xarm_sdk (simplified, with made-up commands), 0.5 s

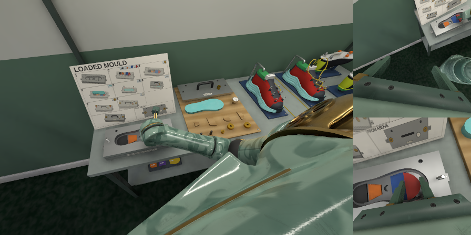R 444 -177 32, 49 -22 -84, -40 -92 1, 37. L 365 324 399, 53 -20 -83, -77 -53 -36, 110. Base. Head -37 52. Camera 109 -45 590, 49 -37 -79, -60 -80 0
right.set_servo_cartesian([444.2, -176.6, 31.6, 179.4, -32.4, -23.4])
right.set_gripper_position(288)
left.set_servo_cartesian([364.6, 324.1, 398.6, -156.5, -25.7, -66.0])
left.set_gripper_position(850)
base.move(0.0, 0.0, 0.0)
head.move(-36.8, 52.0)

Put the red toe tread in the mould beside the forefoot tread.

right.set_servo_cartesian([444.5, -176.4, 32.3, 179.4, -32.4, -23.4])
right.set_gripper_position(404)
left.set_servo_cartesian([364.6, 323.9, 398.7, -156.5, -25.7, -66.0])
base.move(0.1, 0.0, 0.0)
